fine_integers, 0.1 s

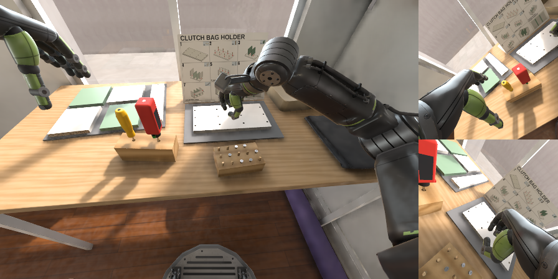R 495 -58 151, 4 2 -100, 90 44 5, 7, tips 18 31 106, 18 63 108, 6 43 74, -10 40 66, -21 39 60. L 383 280 305, 0 0 -100, -100 0 0, 96, tips 15 12 123, 21 -106 124, 4 -106 125, -13 -107 122, -28 -104 102. Base. Head 0 47. Camera 101 1 455, 68 0 -73, 0 -100 0
49504,-5803,15058,16515,26479,655,743,1756,3079,10646,1786,6313,10764,616,4331,7400,-996,4042,6631,-2145,3921,5982,38275,28045,30542,22198,-22191,13,9600,1504,1202,12307,2109,-10566,12423,400,-10620,12530,-1253,-10690,12154,-2813,-10437,10222,0,0,0,10,8234

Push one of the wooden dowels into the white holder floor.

48292,-5847,13824,15778,26880,763,723,1758,3040,10647,1800,6264,10817,612,4332,7411,-998,4043,6638,-2122,3923,5991,38314,28028,30524,22208,-22204,-12,9600,1504,1202,12307,2109,-10566,12423,400,-10620,12530,-1254,-10690,12154,-2813,-10437,10222,10,-10,1,-15,8220
